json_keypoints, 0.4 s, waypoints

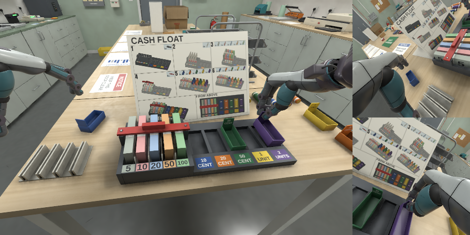R 616 -332 81, 7 12 -99, 100 -3 7, 0, tips 22 48 153, 30 66 154, 6 68 154. L 602 262 153, 0 0 -100, -87 50 0, 119, tips 21 30 142, 30 -146 143, 6 -147 144. Base. Head -7 39. Camera 267 -10 367, 78 -9 -62, -12 -99 0
{"right": {"points": [607.7, -345.7, 199.7, 606.3, -331.6, 80.2, 626.3, -332.3, 81.5], "thumb": [21.8, 48.1, 152.8], "index": [30.5, 65.7, 154.1], "middle": [5.8, 67.6, 154.0]}, "left": {"points": [602.2, 262.0, 272.7, 542.0, 296.9, 152.8, 662.7, 227.9, 152.7], "thumb": [21.3, 29.7, 142.0], "index": [29.8, -145.5, 142.7], "middle": [6.1, -146.6, 144.0]}, "base": [0.0, 0.0, 0.000], "head": [-0.120, 0.673]}

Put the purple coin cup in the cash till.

{"right": {"points": [619.0, -324.0, 184.4, 609.9, -325.5, 64.3, 629.9, -326.2, 64.5], "thumb": [23.2, 63.2, 147.7], "index": [29.6, 55.9, 150.1], "middle": [6.4, 62.9, 151.8]}, "left": {"points": [601.2, 262.9, 272.9, 540.9, 296.7, 152.7, 662.0, 228.6, 153.1], "thumb": [21.4, 29.8, 141.9], "index": [29.9, -146.5, 142.8]}, "base": [0.0, -0.2, 0.000]}
